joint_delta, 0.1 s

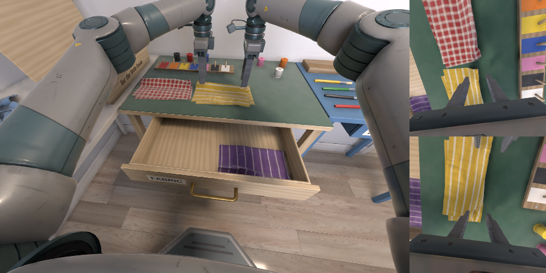R joints 104 10 -100 51 -75 93 -49, 767 -89 850, 0 0 -100, 100 0 0, 49. L joints 100 11 -90 51 97 -97 -50, 772 96 850, 0 0 -100, 100 0 0, 51. Torso joints 471. Base. Camera 134 9 1192, 64 8 -76, 12 -99 0

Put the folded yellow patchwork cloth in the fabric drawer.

R499500500499500499499500 L498500500499499501500500 B500500500
